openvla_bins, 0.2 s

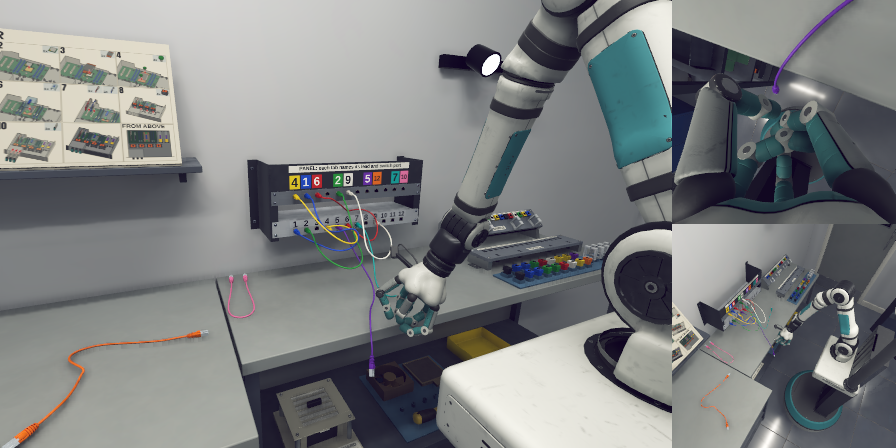R 128 212 754, -47 82 32, 86 51 -6, 22, tips 0 -19 132, -9 3 124, 11 16 133, -11 16 133, 22 7 101. Base. Camera 1308, 2 -96 -27

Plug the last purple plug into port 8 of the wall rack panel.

128 128 128 128 128 128 34 128 128 128 126 129 125 128 128 128 128 128 128 128 128 124 128 128 128
